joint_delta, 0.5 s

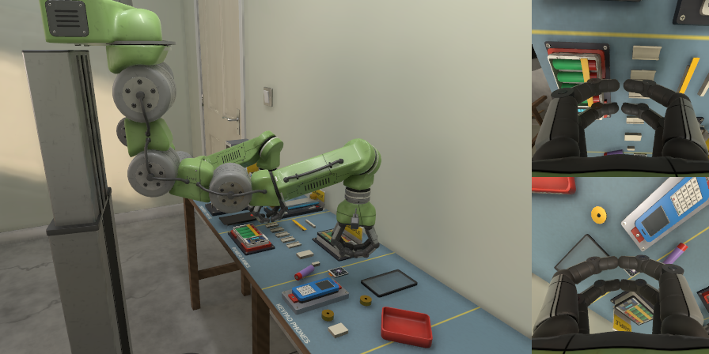R joints 9 1 61 47 127 138 -33, 545 -274 90, 0 0 -100, -88 48 0, 0, tips 18 -9 130, 18 4 130, -18 6 130, -18 -7 131. L joints -22 -20 53 80 120 148 -27, 412 59 49, -1 0 -100, 98 18 -1, 4, tips 18 11 130, 18 -9 129, -18 -9 130, -18 9 130. Torso joints 733. Base. Camera 115 -1043 580, 24 92 -32, 97 -26 0

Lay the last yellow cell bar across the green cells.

R500498501501500501499500t500501499i500498498m500497498r500502498 L574717401345562417489514t500507502i500493502m500493501r500508501 B500500500
